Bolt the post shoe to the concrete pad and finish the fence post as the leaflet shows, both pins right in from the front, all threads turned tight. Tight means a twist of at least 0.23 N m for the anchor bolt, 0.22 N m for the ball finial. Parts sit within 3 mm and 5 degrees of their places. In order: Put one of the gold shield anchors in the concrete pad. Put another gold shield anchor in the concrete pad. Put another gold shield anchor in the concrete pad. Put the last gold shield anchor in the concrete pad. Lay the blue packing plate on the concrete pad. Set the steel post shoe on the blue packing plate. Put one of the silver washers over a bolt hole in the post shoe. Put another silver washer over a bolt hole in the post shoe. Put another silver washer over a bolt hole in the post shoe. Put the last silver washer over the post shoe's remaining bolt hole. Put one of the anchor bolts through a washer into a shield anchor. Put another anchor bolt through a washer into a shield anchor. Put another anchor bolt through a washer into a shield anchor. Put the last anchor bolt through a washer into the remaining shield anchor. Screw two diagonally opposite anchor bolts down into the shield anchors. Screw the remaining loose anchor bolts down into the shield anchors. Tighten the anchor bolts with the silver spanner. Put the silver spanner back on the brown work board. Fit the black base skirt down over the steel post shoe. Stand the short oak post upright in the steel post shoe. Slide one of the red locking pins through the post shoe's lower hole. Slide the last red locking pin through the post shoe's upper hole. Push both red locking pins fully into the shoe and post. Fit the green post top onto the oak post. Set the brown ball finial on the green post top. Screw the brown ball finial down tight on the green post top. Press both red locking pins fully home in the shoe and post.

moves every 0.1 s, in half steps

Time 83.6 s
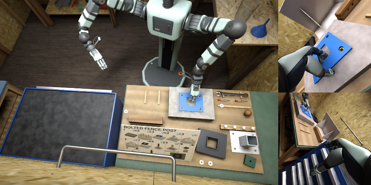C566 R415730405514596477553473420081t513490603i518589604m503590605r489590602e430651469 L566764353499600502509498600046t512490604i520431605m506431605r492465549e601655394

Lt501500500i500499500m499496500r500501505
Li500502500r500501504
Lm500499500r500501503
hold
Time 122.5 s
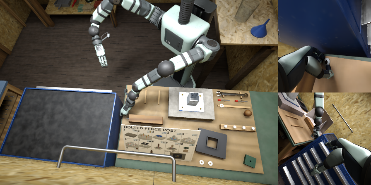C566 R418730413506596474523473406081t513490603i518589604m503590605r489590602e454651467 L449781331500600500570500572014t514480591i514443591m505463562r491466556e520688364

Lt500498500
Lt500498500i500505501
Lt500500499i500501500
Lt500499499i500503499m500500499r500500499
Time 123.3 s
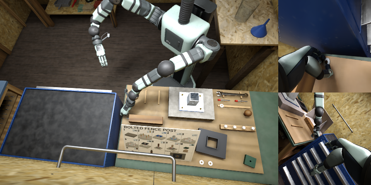C566 R419730413506596474523473406081t513490603i518589604m503590605r489590602e454651467 L449781331500600500570500572012t514478590i515445592m505463559r491466553e520687364

Lt500497499r500500498
Lm500500497r500500498
L503496500
L503478500m500500498r500499498
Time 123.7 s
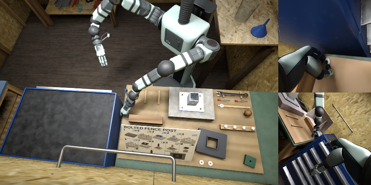C566 R418730412506596474523473406081t513490603i518589604m503590605r489590602e454651467 L449781331500600500570500572011t515478591i515445592m505463555r491466551e520687364

L503454500
L503426500
L508412499
L529410494500504500500r500499499
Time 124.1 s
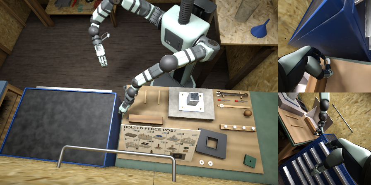C566 R418730413506596474523473406081t513490603i518589604m503590605r489590602e454651467 L450765331500600500570500572011t515478591i515445592m505463555r491465549e522676364

L556422487500510500500
L582448481500514500500
L599478477501516498500
L607494477503518500500
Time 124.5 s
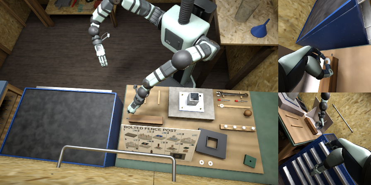C566 R419730413506596474523473406081t513490603i518589604m503590605r489590602e454651467 L466756327500600500576500565011t515478591i515445592m505463555r491464548e536660358

L606498478502518501500
L606498478500518500500
L606498478500518500500
L606498478501518498500
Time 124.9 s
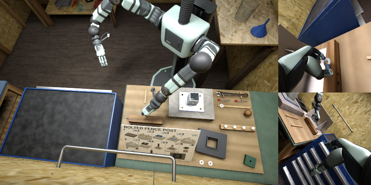C566 R419730413506596474523473406081t513490603i518589604m503590605r489590602e454652467 L492755321500600500585500552011t515478591i515445592m505463555r491464548e554653349

L607500477501518498500e592494464
L607500477500518500500
L606498478500518500500
L606498478500520500500
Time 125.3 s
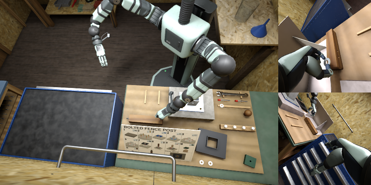C566 R419730412506596474523473406081t513490603i518589604m503590605r489590602e454652467 L515755316500600500592500540011t515478591i515445592m505463555r491464548e575651343

L605498480500520500500
L608500482501518498500i501504498m500499500
L609500491501518498500t499499499i500503499m500500501r500500501
L607498505500518500500r500501501
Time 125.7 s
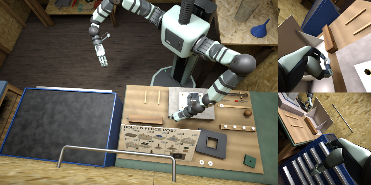C566 R419730412506596474523473406081t513490603i518589604m503590605r489590602e454652467 L539756312500600501597500526011t514478591i514445592m505463555r491464549e595652342

L603498518500518500500m500500502r500501502e551490523
L601500529500518500500e516478524
L601500537500518500500e490474521
L601498542501518498500t500498499i501504499e480478514
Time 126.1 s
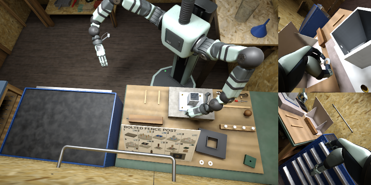C566 R419730412506596474523473406081t513490603i518589604m503590605r489590602e454652467 L561755319499600500599501512012t514478591i514445592m505463557r491465550e602648348

L597500541501516498500t500497498i501505498e475488505
L585502536500514500500t500496498i501506498m500500499r500500499e476500495
L569506530500512500500m500500498r500499498e478510483
L540518521e478518473
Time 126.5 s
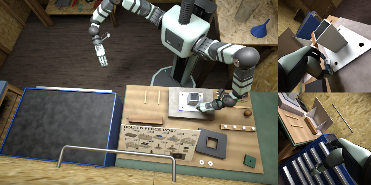C566 R419730412505596474523473406081t513490603i518589604m503590605r489590602e454652467 L578756326500600500600500502011t514478591i515445592m505463555r491465549e597647347

L515528513501502498500e481526470
L502532510e490526475
L496526507
L498514506
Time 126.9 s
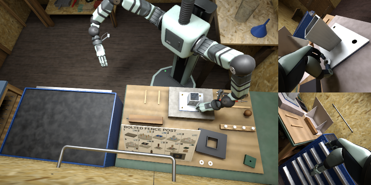C566 R419730412506596474523473406081t513490603i518589604m503590605r489590602e454652467 L578763327500600501600500502011t514478591i515445592m505463555r491464548e595652342

L500504503
hold
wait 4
L500498503
L497500503
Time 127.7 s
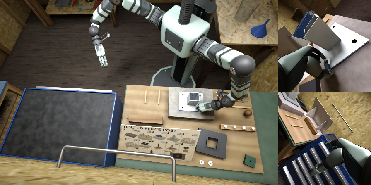C566 R419730412506596474523473406081t513490603i518589604m503590605r489590602e454652467 L578763327500600501600500502011t514478591i514445592m505463555r491464548e595653342

hold
hold
hold
L500504500
L500510500t500497499i501505498
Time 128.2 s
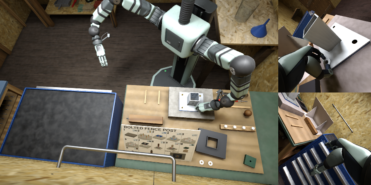C566 R419730412506596474523473406081t513490603i518589604m503590605r489590602e454652467 L578764327500600501600500502011t514478591i515445592m505463555r491464548e595653341

L500508500t500499500i500502500
Lt500501500i500499500
hold
Lt500501500i500498500
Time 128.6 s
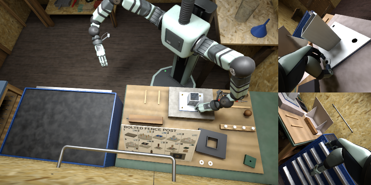C566 R419730412506596474523473406081t513490603i518589604m503590605r489590602e454652467 L578765327500600501600500502012t514479591i515445592m505463555r491464548e595654341

Lt500502500i500498500
Lt499504500i499496500
Lt499507500i499491500m500500502r500501502
Lt499504500i498490500m500501505r500501504
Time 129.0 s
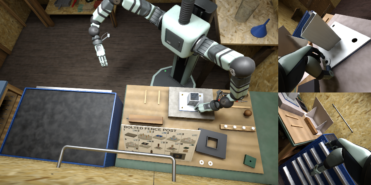C566 R419730412506596474523473406081t513490603i518589604m503590605r489590602e454652467 L578765327500600501600500502019t513483591i514441592m505463555r491465549e595654341

Li499492499m500500505r500501504
Lm500500505r500501504
Li500499500r500501503
Li500503500
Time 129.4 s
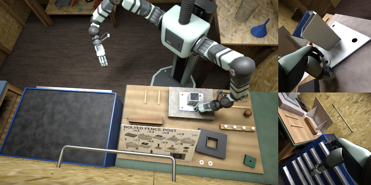C566 R419730412506596474523473406081t513490603i518589604m503590605r489590602e454652467 L578765327500600501600500502024t513485591i513433591m505463561r491466554e595654341

Lm500500501r500500501
Li500503500
R506498500 L502496501
R520502489497498500500 L505480497
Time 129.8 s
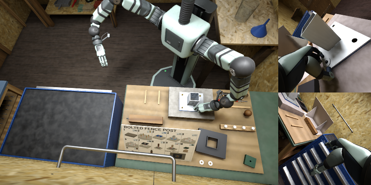C566 R419730412506596474523473406081t513490603i518589604m503590605r489590602e454652467 L578765327500600501600500502022t513485591i513436591m505463562r491466555e595654341

R539504476494494498500 L512464492499498502500
R557506465493492496500 L523464480499490502500
R566508457491492495500 L530472468500480500500
R574510451490490496500 L537486460500470500500e515498505
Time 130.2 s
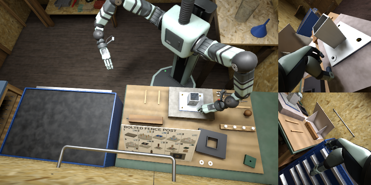C566 R430732404509595469527468409081t513490603i518589604m503590605r489590602e456650462 L582758323500600500600500510022t513485591i513437591m505463562r491466555e596650345

R580512447488490495500 L541494456500464500500e507510492
R580510447488490495500 L542498454500464500500e509512489
R580510447488488495500 L541498453500464500500
R581510449488488495500 L536498455500462500500
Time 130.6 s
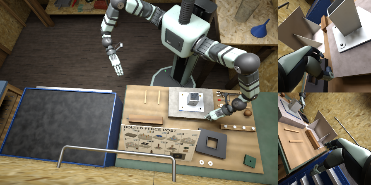C566 R448734391515591462533459415081t513490603i518589604m503590605r489590602e458651454 L591757312500600501593500537022t513485591i513437591m505463562r491466555e600652343

R581510449488490495500 L534498458498462499500e504510495
R581512449488490495500 L531496455497464500500e492512488
R579512449490490494500 L524498454499464502500
R578512446490490494500 L519498453500464500500
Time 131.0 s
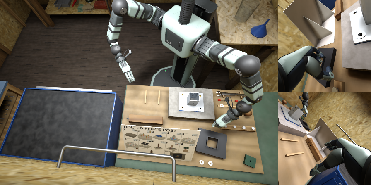C566 R466737378522587456538451421081t513490603i518589604m503590605r489590602e460654445 L597757301499600500579500561022t513485591i513437591m505463562r491466555e600654342

R580512447488490495500 L516498453498464499500
R577510450488490495500 L512498455498464499500
R576510452488490495500 L507496456500464500500
R570510455490490496500 L504496453500462500500
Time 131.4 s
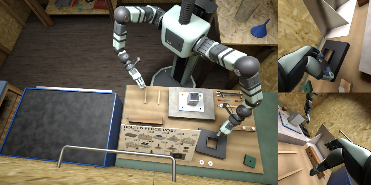C566 R481739367528583452541444428081t513490603i518589604m503590605r489590602e462659435 L600757291499600501562500579022t513485591i513437591m505463562r491466555e599654341

R560508462491492498500 L504498453498464499500
R550506469493492496500 L504498453498464499500
R539504476493494496500 L504498453500464500500
R523502488 L501500453500464500500
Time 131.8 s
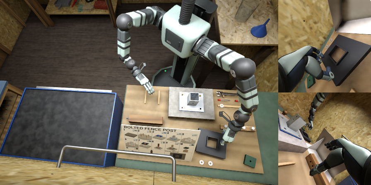C566 R495741357534579448544438435081t513490603i518589604m503590605r489590602e465664428 L600757279499600501534500594022t513485591i513437591m505463562r491466555e595655340

L498502453498462499500
L494504455498462499500
L488508453498464499500
L484512452500464500500
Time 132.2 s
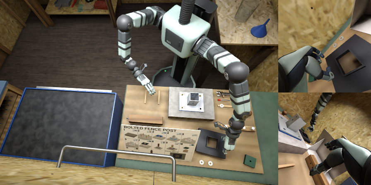C566 R496741357534578448544438435081t513490603i518589604m503590605r489590602e465665428 L599759268500600500506500600022t513485591i513437591m505463562r491466555e589658337

L479516450500464500500
L477520451498464499500
L471522451498462499500
L468524451500462500500
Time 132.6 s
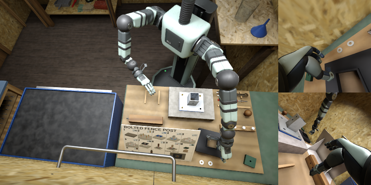C566 R496741357534578448544438435081t513490603i518589604m503590605r489590602e465665428 L594763256500600500478500598022t513485591i513437591m505463562r491466555e581666332

L468524451500464500500
L470522453498466499500
L473522455497468500500
L482526472499478502500
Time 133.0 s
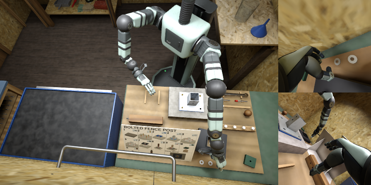C566 R496741357534578448544438435081t513490603i518589604m503590605r489590602e465665428 L587768246500600500456500590022t513485591i513437591m505463562r491466555e573680328

L491526489500488500500
L498514499
R500498503 L499502502
hold
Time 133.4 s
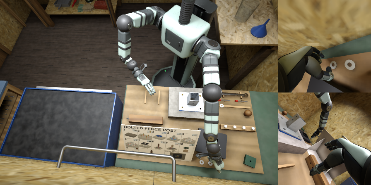C566 R496741357534578448544438435081t513490603i518589604m503590605r489590602e465664428 L586773243500600500448500586022t513485591i513437591m505463562r491466555e572686326

hold
hold
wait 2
R500500506 L500494506
R499500507
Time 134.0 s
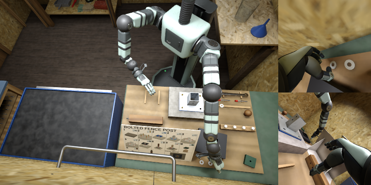C566 R496741357534578448544438435081t513490603i518589604m503590605r489590602e465665428 L586773243500600500448500586022t513485591i513437591m505463562r491466555e571686327

L499496504
hold
hold
L500512506498502499500
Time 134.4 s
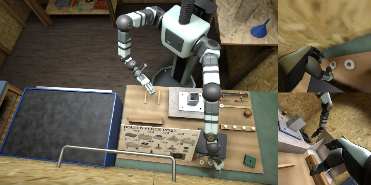C566 R495741357534578448544438435081t513490603i518589604m503590605r489590602e465665428 L585773243500600500449500586022t513485591i513437591m505463562r491466555e571686327

R500498503 L502526507498502496500
L500530506
L499528504
L502524504
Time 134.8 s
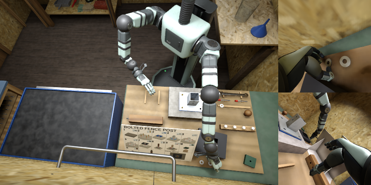C566 R495741357534578448544438435081t513490603i518589604m503590605r489590602e465665428 L585780244502600499449501586022t513485591i513437591m505463562r491466555e570691326

R500498503 L502520504
L500510503
Lt501500500
Lt502500500
Lt501500500i500501500
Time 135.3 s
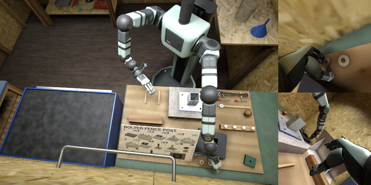C566 R495741357534578448544438435081t513490603i518589604m503590605r489590602e465665428 L586782244501600499449502586022t513485590i514437591m505463562r491466555e571694326

Lt501496501i500504501
hold
Li501504501
Lt501496500i501505500
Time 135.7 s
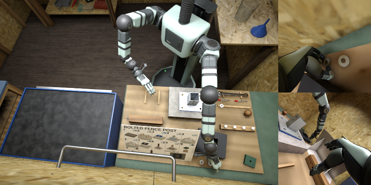C566 R495741357534578448544438435081t513490603i518589604m503590605r489590602e465665428 L586781243501600499449502586018t513482590i514441591m505463562r491466555e571694326

hold
Li500505500
Lt500497501i500504501
Li500504501
Lt500501500i500501500
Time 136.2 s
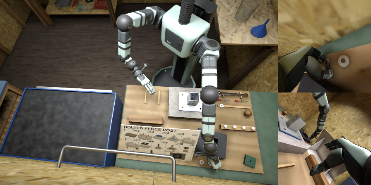C566 R495741357534578448544438435081t513490603i518589604m503590605r489590602e465665428 L585781243501600499449502586012t514479591i515445592m505463562r491466555e571694326

Lt500498499i500502499m500500498r500500499
Li501503499m500500497r500500497
Lt501496499i501504499
Lm500500497r500500498
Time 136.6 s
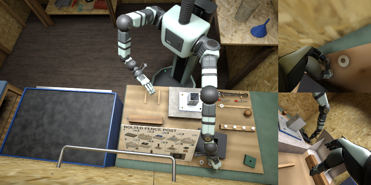C566 R495741357534578448544438435081t513490603i518589604m503590605r489590602e465665428 L585781243501600499449502586012t514479590i515445591m505463560r491466553e571694326

Lr500500498
hold
Lm500500497r500500498
L500502503
L500484503
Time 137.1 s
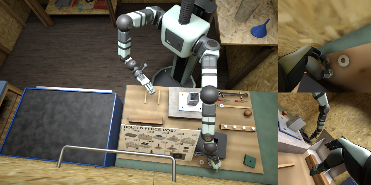C566 R495741357534578448544438435081t513490603i518589604m503590605r489590602e465665428 L585781244501600499449502586012t514478590i515445591m505463556r491466550e571694326

L500458503t500498499m500499498r500499499
L500428503
L500408506
L500396506r500499499
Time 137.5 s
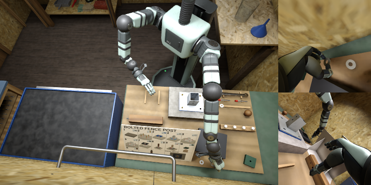C566 R495741357534578448544438435081t513490603i518589604m503590605r489590602e465665428 L586768243501600499449501586012t515478591i515445592m505462554r491465549e571682328

L499394504502500501500
L498392506502502501500
L500398513502508501500
L496414526499518502500
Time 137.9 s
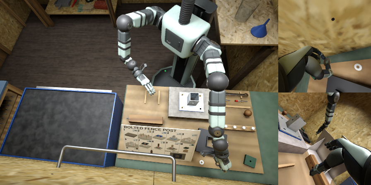C566 R495741357534578448544438435081t513490603i518589604m503590605r489590602e465665428 L585745245500600500452500588012t515478591i515445592m505462554r491464548e573666333

L494436540500528500500
L491458547500536500500
L491480550500538500500
L492492549500536500500
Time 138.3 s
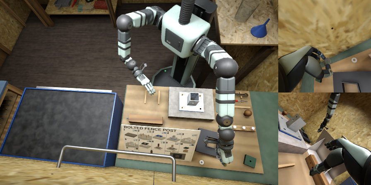C566 R495741357534578448544438435081t513490603i518589604m503590605r489590602e465665428 L584736254500600499475501597012t515478591i515445592m505462554r491464548e578652341

L492496546500538500500
L491498547502538501500
L492498549502536501500
L492498549500536500500e517484520
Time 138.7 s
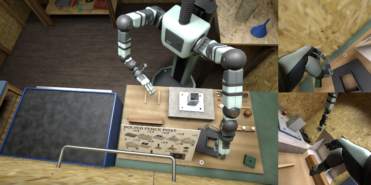C566 R495741357534578448544438435081t513490603i518589604m503590605r489590602e465665428 L582736263500600500500500600012t515478591i515445592m505462554r491464548e584645347

L492498549500538500500e517486517
L491498547500538500500
L491498547500538500500
L492500549500538500500e505492510
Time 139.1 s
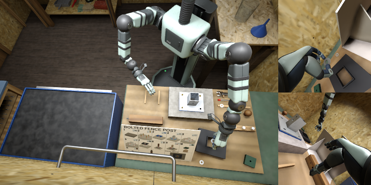C566 R495741357534578448544438435081t513490603i518589604m503590605r489590602e465665428 L580736274500600499532501595012t515478591i515445592m505462554r491464548e589642351

L492498549502538501500e496494507
L491498547502536501500e492496503
L489498549500538500500e490498502
L492498549500538500500e487500500
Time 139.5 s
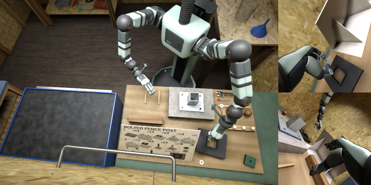C566 R495741357534578448544438435081t513490603i518589604m503590605r489590602e465665428 L578736283499600499554501584012t515478591i515445592m505462554r491464548e587641353

L494498550500538500500e491502498
L492498549500538500500e494502498
L492500549502538501500e490504494
L492500549501536498500e492504493
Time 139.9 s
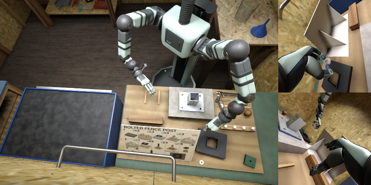C566 R495741357534578448544438435081t513490603i518589604m503590605r489590602e465665428 L577736294499600499579501561012t515478591i515445592m505462554r491464548e585641353

L491500547501536498500e498500499
L489498546500538500500
L489500546500538500500
L485504545502536501500
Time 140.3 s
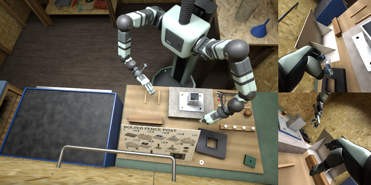C566 R495741357534578448544438435081t513490603i518589604m503590605r489590602e465665428 L575736304500600499593500536012t515478591i515445592m505462554r491464548e585640353

L482508542502536501500
L477512541500538500500
L472516539500538500500
L466520537500538500500
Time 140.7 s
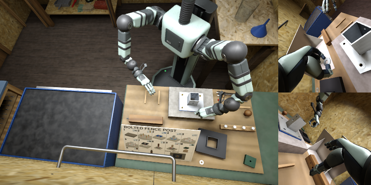C566 R495741357534578448544438435081t513490603i518589604m503590605r489590602e465665428 L570739313500600500600500509012t515478591i515445592m505462554r491464548e583642352

L463522534500536500500
L461526533500536500500
L457530531500538500500
L456530533500538500500
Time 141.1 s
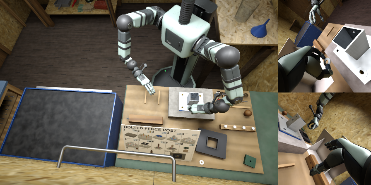C566 R495741357534578448544438435081t513490603i518589604m503590605r489590602e465665428 L562744319500600500599500483012t515478591i515445592m505462554r491464548e576645348

L457528531500536500500e471520485
L457528531500536500500
L457530531500536500500
L461530530500534500500
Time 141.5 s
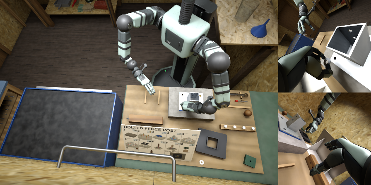C566 R495741357534578448544438435081t513490603i518589604m503590605r489590602e465665428 L551752327500600500588500453012t515478591i515445592m505462554r491464548e568650346

L468530525500528500500
L483530517500518500500
L497530513500508500500
L504530511
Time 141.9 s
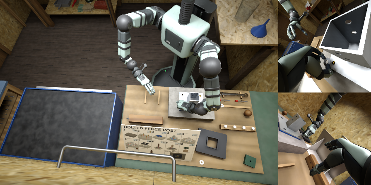C566 R495741357534578448544438435081t513490603i518589604m503590605r489590602e465665428 L547759330500600500580500440012t515478591i515445592m505462554r491464548e562655343

L506528508499500502500
L505516504
hold
L500498503
